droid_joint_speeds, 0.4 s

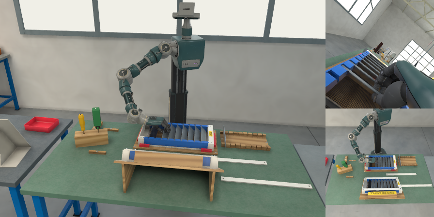R joints 32 63 -56 71 -27 63 69, 485 -269 55, 16 53 -83, 22 80 55, 0, tips 15 32 125, 23 45 118, 5 44 116, -13 68 122, -28 70 109. Torso joints 799. Base. Camera 1923 -676 926, -87 23 -43, 26 97 0

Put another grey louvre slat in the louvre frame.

[0.00, 0.00, 0.00, 0.00, 0.00, 0.00, 0.00, 0.72, -0.012, -0.091, 0.012, 0.013, 0.056, 0.026, 0.000, 0.057, 0.036, 0.000, 0.000, 0.000, 0.000, 0.000, 0.000, 0.000, 0.000, 0.000, 0.000]
